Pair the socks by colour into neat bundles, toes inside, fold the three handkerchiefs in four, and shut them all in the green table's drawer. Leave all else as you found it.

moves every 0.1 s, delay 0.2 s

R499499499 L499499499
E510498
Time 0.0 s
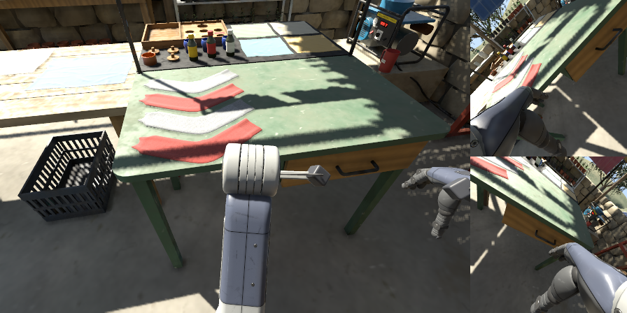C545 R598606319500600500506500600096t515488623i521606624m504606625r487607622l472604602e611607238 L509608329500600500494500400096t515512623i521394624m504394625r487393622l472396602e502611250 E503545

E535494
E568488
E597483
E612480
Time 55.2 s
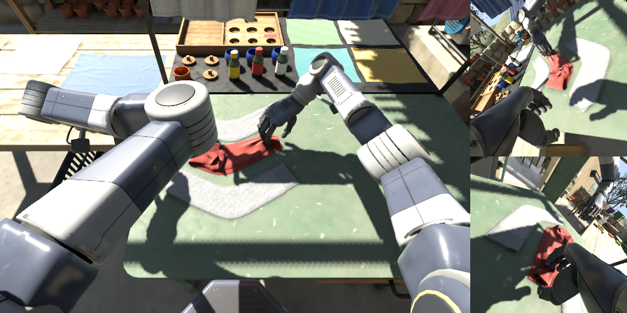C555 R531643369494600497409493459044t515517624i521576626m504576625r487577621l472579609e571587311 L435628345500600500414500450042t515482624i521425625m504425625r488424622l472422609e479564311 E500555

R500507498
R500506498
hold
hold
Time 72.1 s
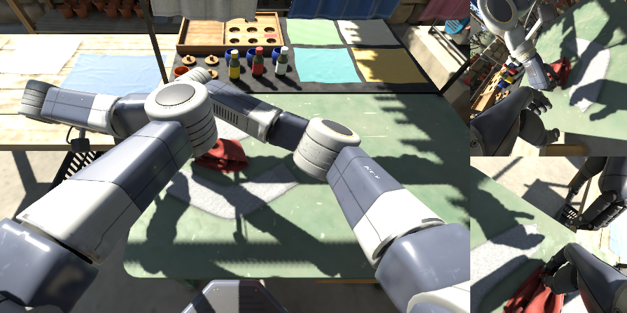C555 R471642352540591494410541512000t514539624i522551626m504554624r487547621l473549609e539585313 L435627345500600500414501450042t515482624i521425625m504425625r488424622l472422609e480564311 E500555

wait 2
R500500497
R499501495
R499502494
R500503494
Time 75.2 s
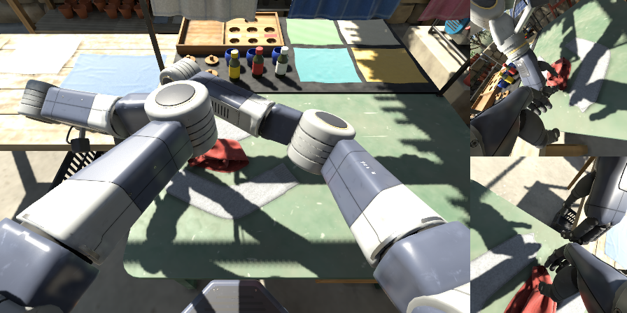C555 R465633350540591495410541513031t515524625i521569626m504570625r488570621l473572609e536579314 L435627345500600500414501450042t515482624i521425625m504425625r488424622l472422609e480564311 E500555

R520488506502507504500
R527489509502510506500
R533490511502513507500
R538491513502515507500
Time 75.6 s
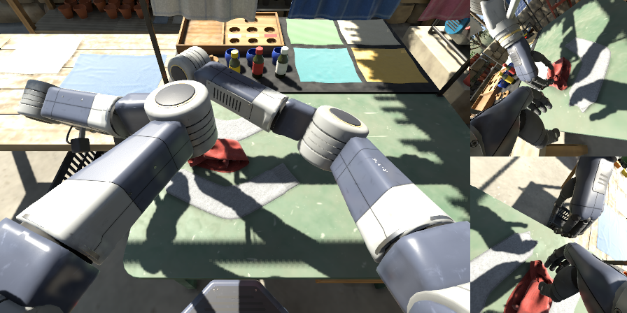C555 R471628352537593493409537520031t515524625i521569626m504570625r488570621l473572609e543580315 L435627345500600500414501450042t515482624i521425625m504425625r488424622l472422609e480564311 E500555

R540492515503516508500e542509493
R540494515503516508500e540509491
R539496515503515507500e535510489
R536498514503514506500
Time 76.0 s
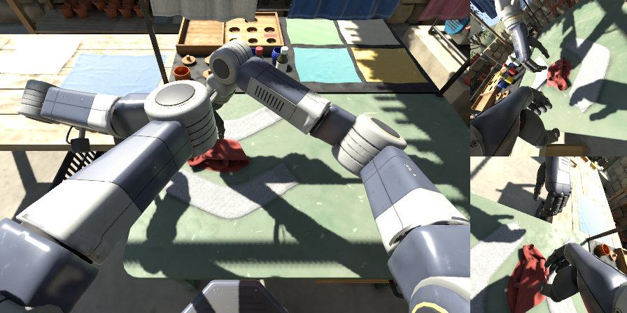C555 R488625359522597490413524544031t515524625i521569626m504570625r488570621l473572609e566586312 L435628345500600500414501450042t515482624i521425625m504425625r488424622l472422609e480564311 E500555

R533499514503513505500
R531501514503512504500
R530502514503512503500
R529504514503512503500
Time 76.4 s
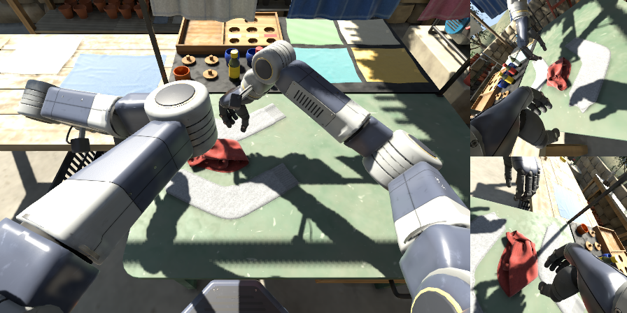C555 R501624365511599491422515560031t515524625i521569626m504570625r488570621l473572609e575589308 L435627345500600500414500450042t515482624i521425625m504425625r488424622l472422609e479564311 E500555

R528505515503512503500
R526505514503511502500e512504491
R524505513504510502500
R522506512503509502500
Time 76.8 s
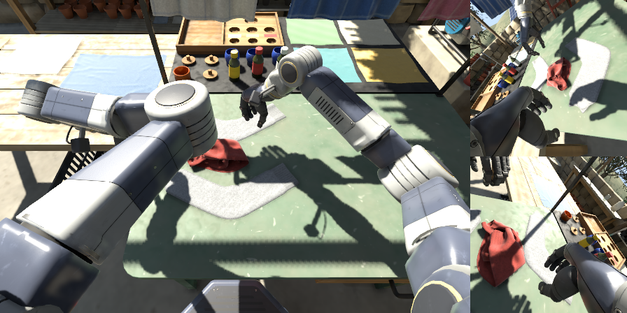C555 R514626372505600494434508575031t515524625i521569626m504570625r488570621l473572609e582594303 L435627345500600500414500450042t515482624i521425625m504425625r488424622l472422609e479564311 E500555

R520506511503508502500
R517505510503507501500
R514505507502506501500
R508503504
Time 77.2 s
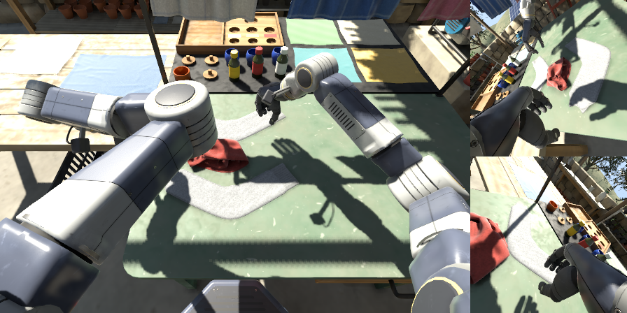C555 R525629379501600499446501584031t515524625i521569626m504570625r488570621l473572609e586597298 L435627345500600500414500450042t515482624i521425625m504425625r488424622l472422609e479564311 E500555

hold
hold
hold
hold
